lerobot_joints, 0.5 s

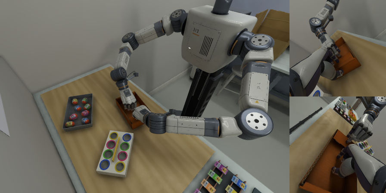R joints 56 41 -74 90 93 -53 -48, 516 -96 28, 1 4 -100, 9 99 4, 19, tips 16 23 125, 15 71 125, 6 44 74, -10 41 66, -22 39 60. L joints 63 33 -82 81 118 -51 -70, 526 21 65, -3 -27 -96, 9 96 -27, 16, tips 15 -26 124, 14 -70 125, 7 -44 75, -10 -40 66, -22 -39 60. Torso joints 735. Base. Camera 789 381 688, -43 -55 -71, -80 60 2
{"right_j1.pos": 55.7, "right_j2.pos": 40.6, "right_j3.pos": -74.4, "right_j4.pos": 90.2, "right_j5.pos": 93.0, "right_j6.pos": -52.9, "right_j7.pos": -48.3, "right_grip.pos": 20, "right_thumb_x.pos": 15.8, "right_thumb_y.pos": 22.9, "right_thumb_z.pos": 124.5, "right_index_x.pos": 14.9, "right_index_y.pos": 71.2, "right_index_z.pos": 125.4, "right_middle_x.pos": 6.2, "right_middle_y.pos": 43.6, "right_middle_z.pos": 73.7, "right_ring_x.pos": -10.3, "right_ring_y.pos": 40.6, "right_ring_z.pos": 66.3, "right_little_x.pos": -21.7, "right_little_y.pos": 38.6, "right_little_z.pos": 59.9, "left_j1.pos": 63.4, "left_j2.pos": 33.1, "left_j3.pos": -82.0, "left_j4.pos": 81.1, "left_j5.pos": 118.4, "left_j6.pos": -50.7, "left_j7.pos": -69.7, "left_grip.pos": 17, "left_thumb_x.pos": 15.1, "left_thumb_y.pos": -26.1, "left_thumb_z.pos": 124.4, "left_index_x.pos": 14.4, "left_index_y.pos": -70.0, "left_index_z.pos": 125.3, "left_middle_x.pos": 6.7, "left_middle_y.pos": -44.0, "left_middle_z.pos": 74.7, "left_ring_x.pos": -10.3, "left_ring_y.pos": -40.2, "left_ring_z.pos": 65.9, "left_little_x.pos": -21.6, "left_little_y.pos": -38.9, "left_little_z.pos": 59.9, "t1.pos": 735.0, "forward.pos": 0.0, "left.pos": 0.0, "turn_left.pos": 0.0}

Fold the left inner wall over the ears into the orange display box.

{"right_j1.pos": 54.6, "right_j2.pos": 40.3, "right_j3.pos": -74.3, "right_j4.pos": 89.0, "right_j5.pos": 93.7, "right_j6.pos": -52.2, "right_j7.pos": -50.2, "right_grip.pos": 22, "right_thumb_x.pos": 11.7, "right_thumb_y.pos": 21.0, "right_thumb_z.pos": 124.6, "right_index_x.pos": 15.0, "right_index_y.pos": 70.1, "right_index_z.pos": 125.1, "right_middle_x.pos": 6.1, "right_middle_y.pos": 43.7, "right_middle_z.pos": 74.0, "right_ring_x.pos": -10.4, "right_ring_y.pos": 40.6, "right_ring_z.pos": 65.8, "right_little_x.pos": -21.4, "right_little_y.pos": 38.6, "right_little_z.pos": 60.0, "left_j1.pos": 75.7, "left_j2.pos": 25.9, "left_j3.pos": -97.0, "left_j4.pos": 82.0, "left_j5.pos": 101.2, "left_j6.pos": -52.5, "left_j7.pos": -47.1, "left_grip.pos": 12, "left_thumb_x.pos": 15.1, "left_thumb_y.pos": -31.1, "left_thumb_z.pos": 124.4, "left_index_x.pos": 14.3, "left_index_y.pos": -72.9, "left_index_z.pos": 125.1, "left_middle_x.pos": 6.6, "left_middle_y.pos": -43.9, "left_middle_z.pos": 74.7, "left_ring_x.pos": -10.4, "left_ring_y.pos": -40.3, "left_ring_z.pos": 65.9, "left_little_x.pos": -21.5, "left_little_y.pos": -38.9, "left_little_z.pos": 59.9, "t1.pos": 734.8, "forward.pos": 0.0, "left.pos": 0.1, "turn_left.pos": 0.0}
